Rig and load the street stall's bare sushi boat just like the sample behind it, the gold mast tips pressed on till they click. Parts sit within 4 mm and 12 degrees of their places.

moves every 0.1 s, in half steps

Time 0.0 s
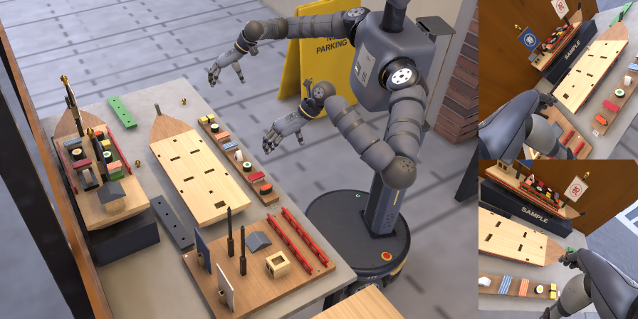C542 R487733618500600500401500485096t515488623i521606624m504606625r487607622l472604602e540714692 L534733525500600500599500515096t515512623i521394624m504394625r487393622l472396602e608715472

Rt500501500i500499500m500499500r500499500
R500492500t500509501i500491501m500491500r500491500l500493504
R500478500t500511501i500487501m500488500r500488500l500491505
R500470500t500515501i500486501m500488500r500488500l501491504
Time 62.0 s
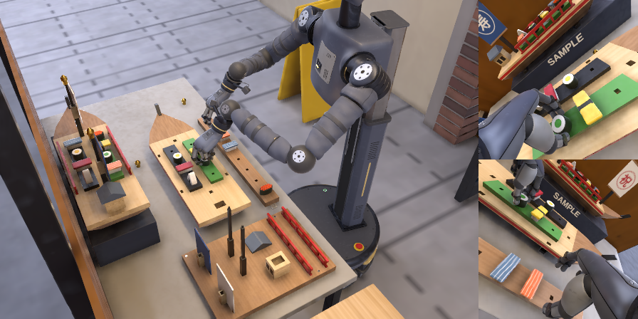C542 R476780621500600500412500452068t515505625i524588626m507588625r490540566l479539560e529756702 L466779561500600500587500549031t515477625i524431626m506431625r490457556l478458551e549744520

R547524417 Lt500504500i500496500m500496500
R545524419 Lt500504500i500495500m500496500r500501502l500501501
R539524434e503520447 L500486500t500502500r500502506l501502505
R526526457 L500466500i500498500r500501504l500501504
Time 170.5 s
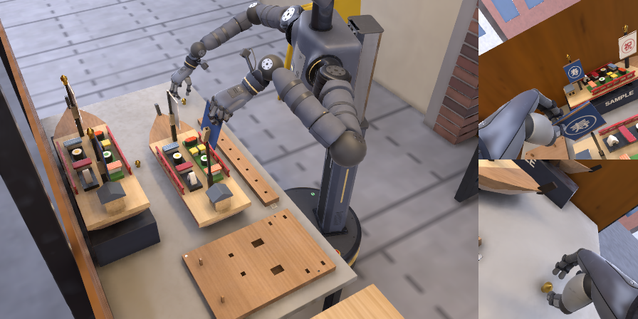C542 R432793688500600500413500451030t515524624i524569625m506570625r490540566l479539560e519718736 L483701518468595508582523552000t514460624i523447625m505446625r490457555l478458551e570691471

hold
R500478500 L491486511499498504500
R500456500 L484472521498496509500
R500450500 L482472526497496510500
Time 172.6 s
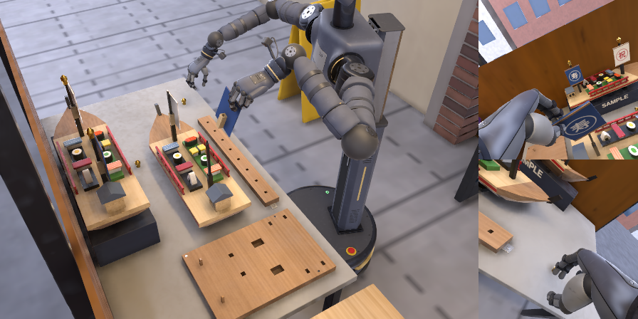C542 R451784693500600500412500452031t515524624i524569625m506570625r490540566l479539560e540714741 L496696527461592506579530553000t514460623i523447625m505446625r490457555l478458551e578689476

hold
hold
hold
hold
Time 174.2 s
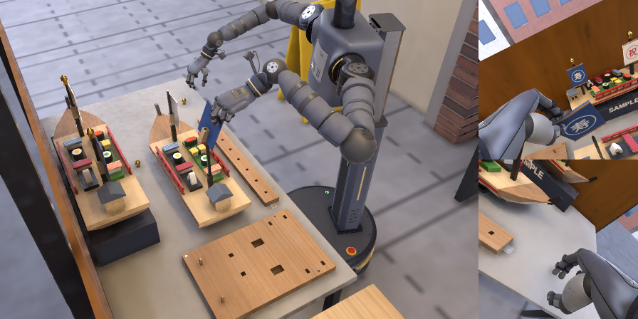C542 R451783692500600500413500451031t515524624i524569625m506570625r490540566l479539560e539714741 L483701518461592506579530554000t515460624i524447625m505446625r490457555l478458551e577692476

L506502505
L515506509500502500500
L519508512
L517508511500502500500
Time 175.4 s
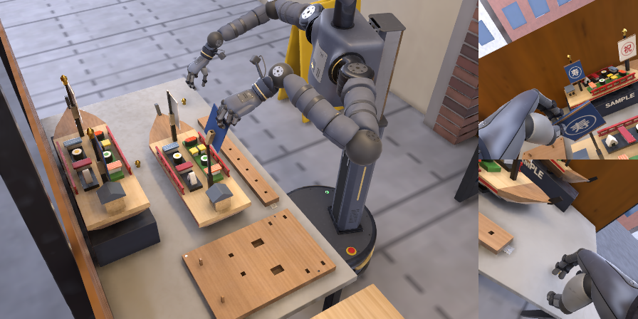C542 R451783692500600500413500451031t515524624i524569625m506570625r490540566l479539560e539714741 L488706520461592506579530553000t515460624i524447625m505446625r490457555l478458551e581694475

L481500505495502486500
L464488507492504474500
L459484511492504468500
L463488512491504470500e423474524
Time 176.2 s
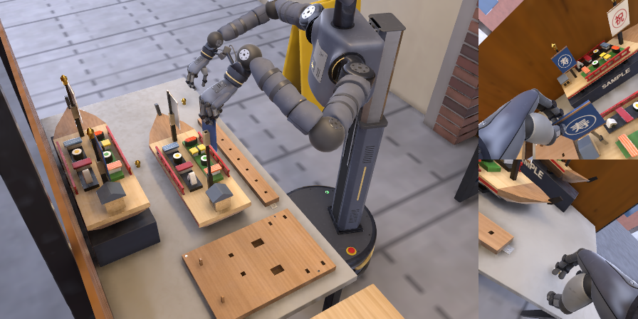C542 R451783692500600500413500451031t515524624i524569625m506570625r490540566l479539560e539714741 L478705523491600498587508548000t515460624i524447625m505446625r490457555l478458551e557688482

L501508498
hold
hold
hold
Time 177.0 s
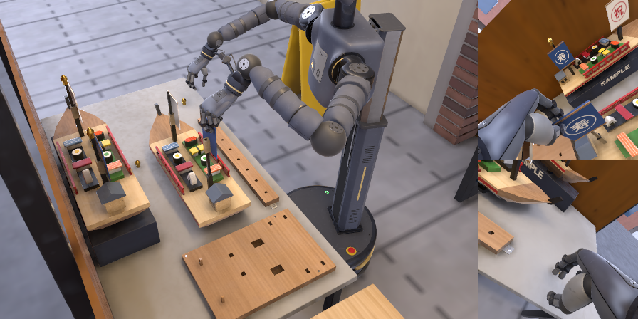C542 R451783692500600500413500451031t515524624i524569625m506570625r490540566l479539560e539714741 L478714523491600498587508548000t515460624i524447625m505446625r490457555l478458551e559692481

L501582498
L500580500
L502572501
L502560501e506510499
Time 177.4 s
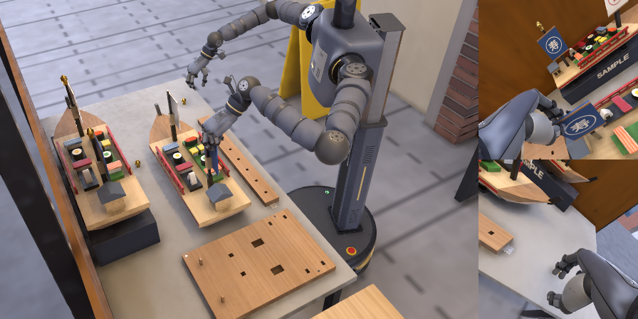C542 R451783692500600500413500451031t515524624i524569625m506570625r490540566l479539560e539714741 L478732523491600498587508548000t515460624i524447625m505446625r490457555l478458551e562698480

L501542498e507506498
L501524498500498500500t502482492i497511495
L502512501
L500504500
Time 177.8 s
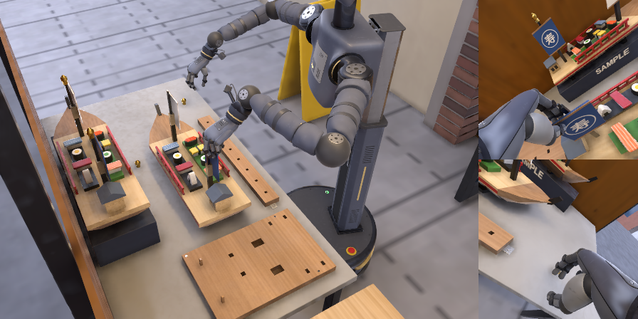C542 R451783692500600500413500451031t515524624i524569625m506570625r490540566l479539560e539714741 L478738523492600498587508549000t514460624i523447625m505446625r490457555l478458551e562699480

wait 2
Lt501490497i499506498m500505498
Lt500500501i501500500m500501500
Lt500502500i500498500m500498500
Lt500502500i500497500m500497500
Lt500503499i500496500m500496500
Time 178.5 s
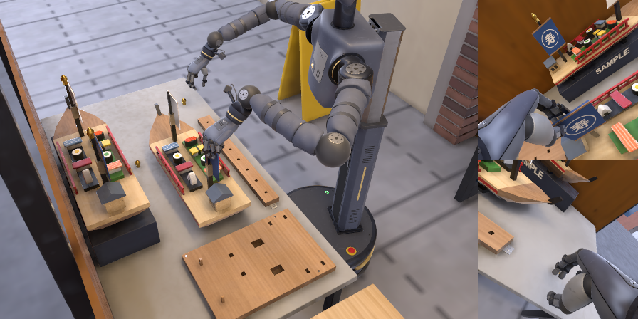C542 R451783692500600500413500451031t515524624i524569625m506570625r490540566l479539560e539714741 L478738523492600498587508549003t514463624i523445625m505445625r490457555l478458551e562700480

Lt500504500i500495500m500495500r500501502l500501501
Lt501504500r500502506l501503503
Li501497500m501497500r500501505l500501504
Lm501498500r500502504l500501503
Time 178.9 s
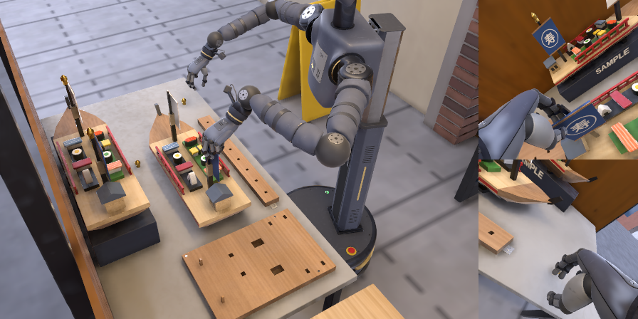C542 R451783692500600500413500451031t515524624i524569625m506570625r490540566l479539560e539714741 L478739523492600498587508549012t515467624i523440625m505440625r490459560l478460553e562700480

Lr500501505l501501505
L502490501
L502472501r500499503l501500504
L504456501r500500502l500500502
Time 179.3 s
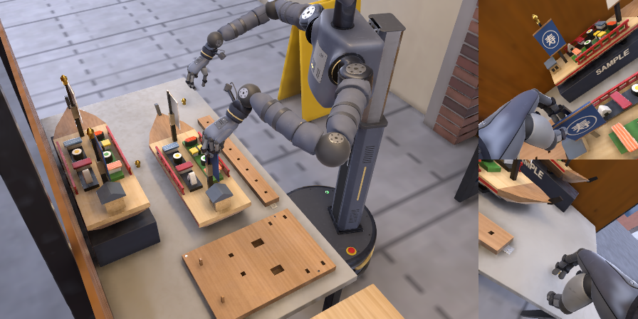C542 R451783692500600500413500451031t515524624i524569625m506570625r490540566l479539560e539714741 L478737523492600498587508549013t515467624i524439625m506439625r490460564l479461558e562699480

L504448501r500500501
L504442501
L502436501
L502442501
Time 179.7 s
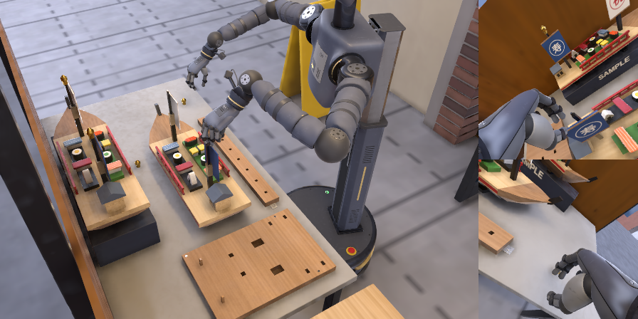C542 R451783692500600500413500451031t515524624i524569625m506570625r490540566l479539560e539714741 L479723523491600498587508549013t515467624i524439625m506439625r490460566l479461559e561695480

L500454500
L500470500
hold
hold
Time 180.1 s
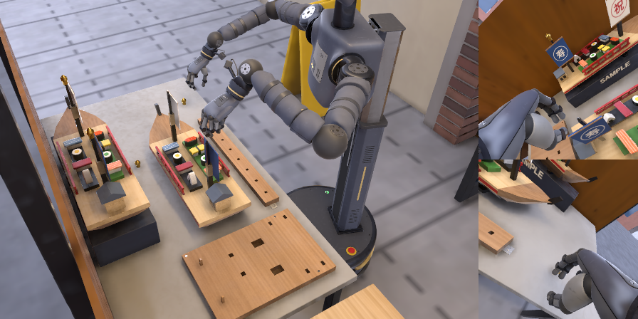C542 R451783692500600500413500451031t515524624i524569625m506570625r490540566l479539560e539714741 L479716523492600498587508549013t515467624i524439625m506439625r490460566l479461559e560693481

hold
B504500500
B517500500
B532500500
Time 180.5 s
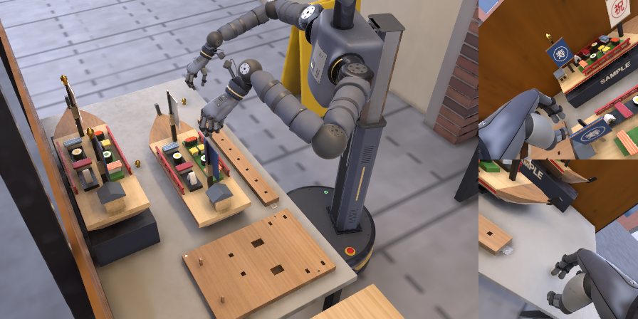C542 R449782692499600500413499451031t515524624i524569625m506570625r490540566l479539560e536714740 L478716523491600498587509549013t515467624i524439625m506439625r490460566l479461559e557693480

B542500500
B541500500
B532500500
B515500500
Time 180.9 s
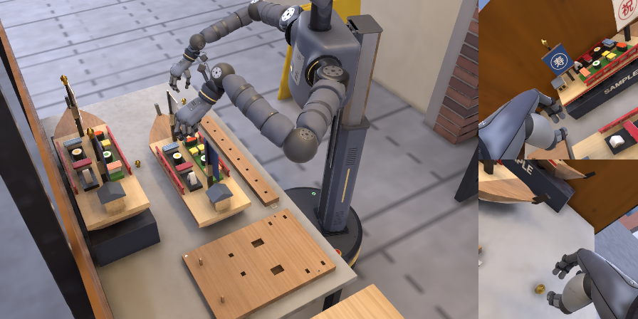C542 R432784689501600500413501451031t515524624i524569625m506570625r490540566l479539560e520714738 L459718520492600498587508549013t515467624i524439625m506439625r490460566l479461559e540693478

hold
hold
hold
hold
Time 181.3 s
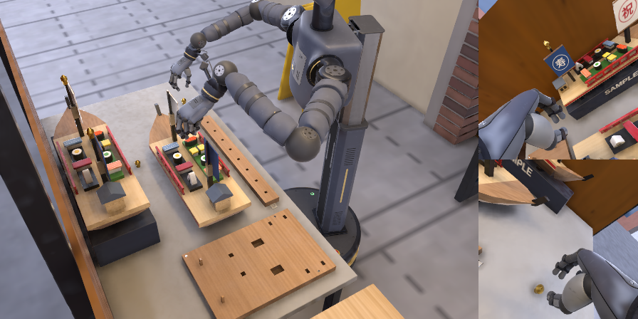C542 R432782689499600500413499451031t515524624i524569625m506570625r490540566l479539560e520714738 L461716520491600498587509549013t515467624i524439625m506439625r490460566l479461559e540693478

hold
hold
hold
hold
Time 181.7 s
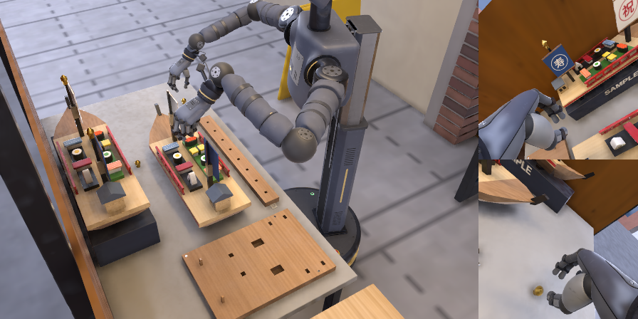C542 R431783689500600500413500451031t515524624i524569625m506570625r490540566l479539560e519714738 L459717520492600498587508549013t515467624i524439625m506439625r490460566l479461559e540693478

hold
R501524498
R504546495
R505548496
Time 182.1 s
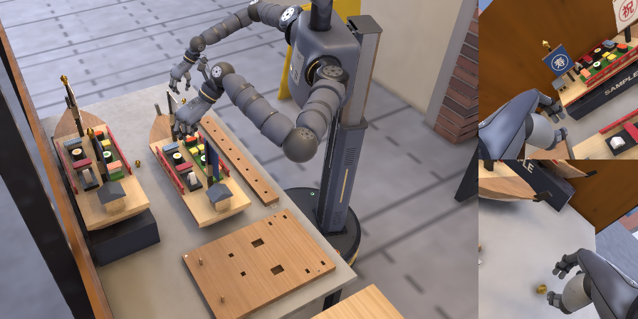C542 R432787689500600500413500451031t515524624i524569625m506570625r490540566l479539560e519716737 L459717520492600498587508549013t515467624i524439625m506439625r490460566l479461559e540693478

R504538501
R502522501
hold
R500500500
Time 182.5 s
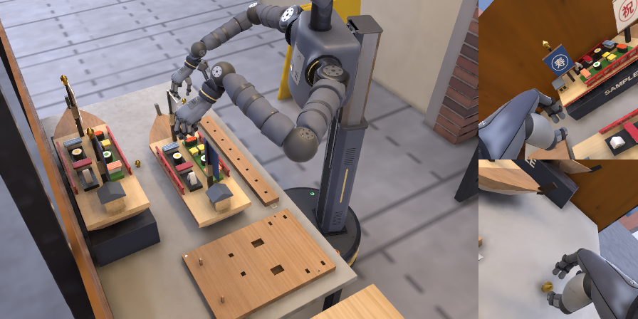C542 R432793688500600500413500451031t515524624i524569625m506570625r490540566l479539560e519718736 L459717520492600498587508549013t515467624i524439625m506439625r490460566l479461559e540693478

hold
hold
hold
R500514500
R500530500
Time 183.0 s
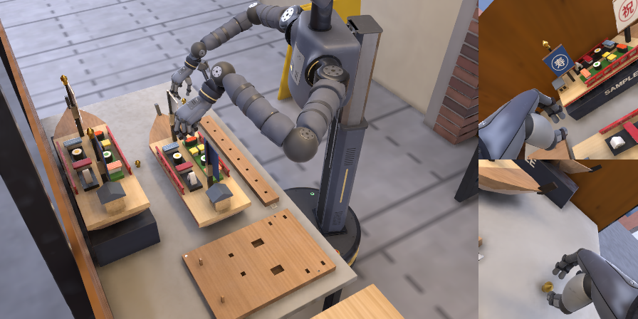C542 R432793688500600500413500452031t515524624i524569625m506570625r490540566l479539560e519718736 L459717520492600498587508549013t515467624i524439625m506439625r490460566l479461559e540693478

R502534501
R500526500
R500516500
hold
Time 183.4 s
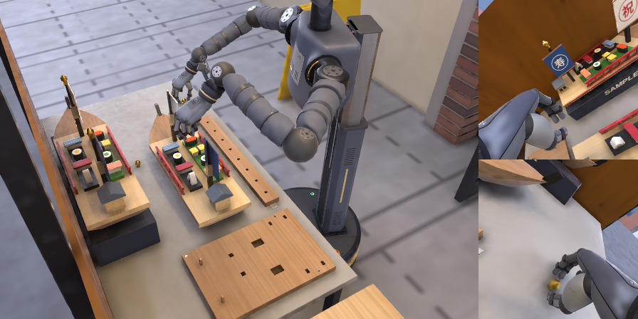C542 R432800688500600500413500451031t515524624i524569625m506570625r490540566l479539560e518721735 L459717520492600498587508549013t515467624i524439625m506439625r490460566l479461559e540693478

hold
Rt500504500i500497500m500496500
Rt500505500i500496500m500495500
Rt500505500i500496500m500495500
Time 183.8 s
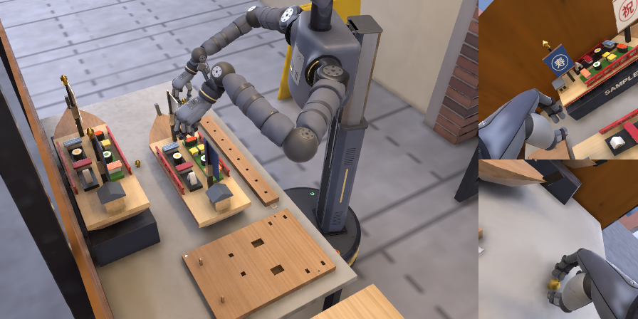C542 R432800688500600500413500451024t515528624i524566625m506566625r490540566l479539560e518721735 L459717520492600498587508549013t515467624i524439625m506439625r490460566l479461559e540693478

Rt500505500i500496500m500495500
Rt500504500i500496500m500495500
Rt500504500i500496500m500495500
Rt500499500i500496500m501500500
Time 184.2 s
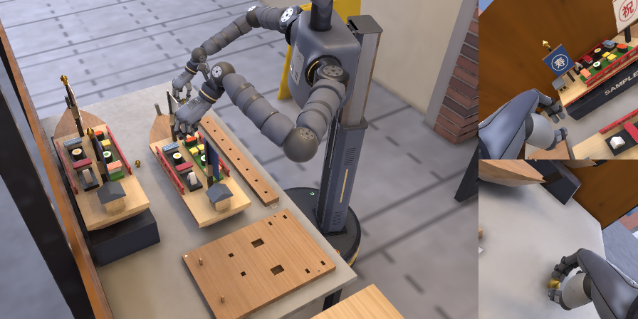C542 R432800688500600500413500451017t515530625i524562625m506562626r490540566l479539560e518721735 L459717520492600498587508549013t515467624i524439625m506439625r490460566l479461559e540693478

Ri500495500m500501499
Rt500505499i500499500m500497499
Rt501512497i499498499m500494498r500500498l500500498
R500496500t501513497r500500497l501500497
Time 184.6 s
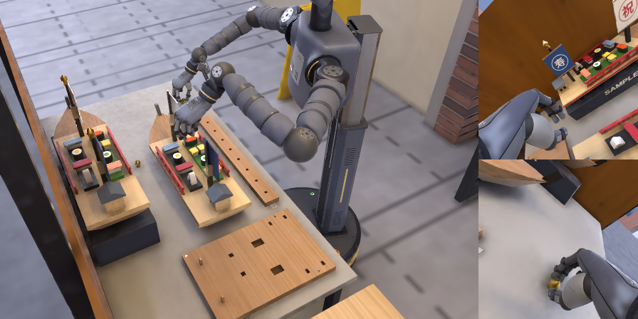C542 R432800689500600500413500451016t515531625i524561625m506561625r490540565l478539559e518721735 L459717520492600498587508549013t515467624i524439625m506439625r490460566l479461559e540693478

R501480498t501512497i499496499m500494498
R501456496t501512496i499495498r500500497l501501497
R501434486m499493497r500500497
R499418472l501501498
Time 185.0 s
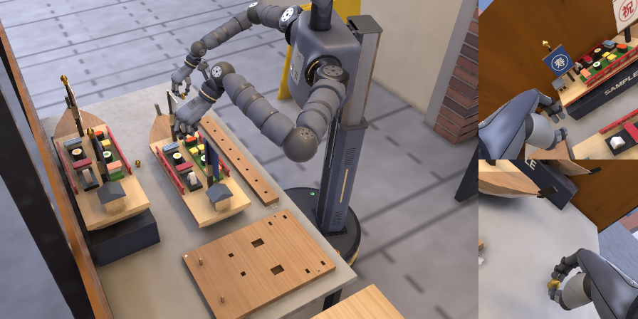C542 R432789686500600500413500452015t516532624i524561625m506562625r490540561l479540555e519718736 L459717520492600498587508549013t515467624i524439625m506439625r490460566l479461559e540693478

R499410456t501512497m499492497r500500497l500500498
R500410442l500500498
R498414430t500513496i499494498r500501497l500500498
R499418423t500515496m500492497l500501498e465490483
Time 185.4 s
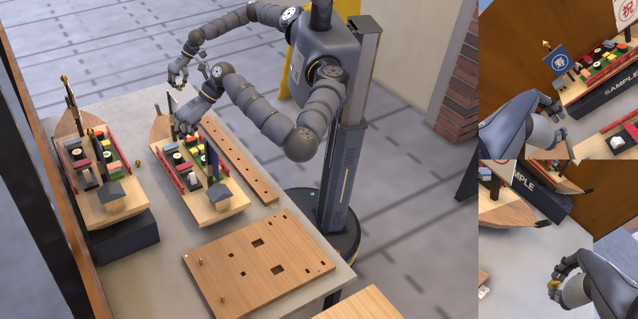C542 R432770673500600500413500452015t516532624i523561625m506561625r490541558l479540553e516715736 L459717520492600498587508549013t515467624i524439625m506439625r490460566l479461559e540693478

R500424419r500501498
R499426416t501515495i499494498r499501498
R501430414l500501499
R500432412t501516495i499493498m500491496r499501499
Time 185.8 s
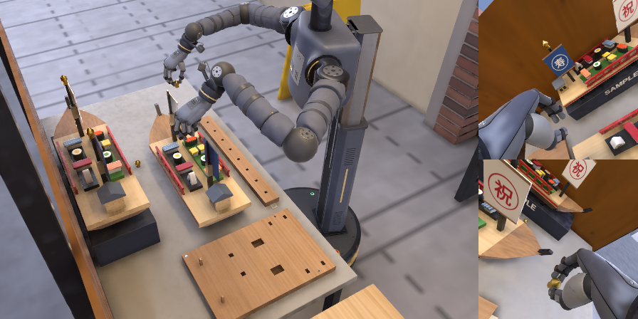C542 R432754655500600500413500452014t516532624i523561625m506561626r490542556l478541551e506714729 L459717520492600498587508549013t515467624i524439625m506439625r490460566l479461559e540693478

R499434410r500502499
R499434410
R500434412
R502434410
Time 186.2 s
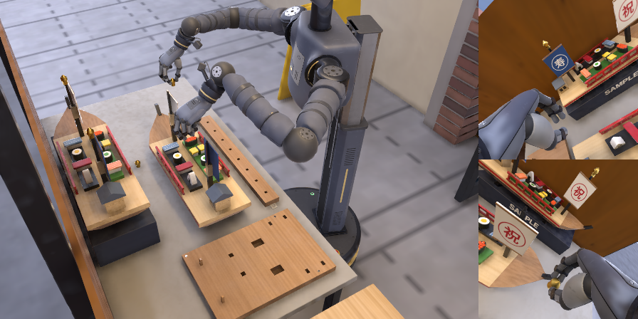C542 R432741637500600500413500452014t516532624i524561625m506561625r490543556l478542551e492713717 L459717520492600498587508549013t515467624i524439625m506439625r490460566l479461559e540693478

R500434409e442474427
R499434410e447464425
R500434412
R500436412
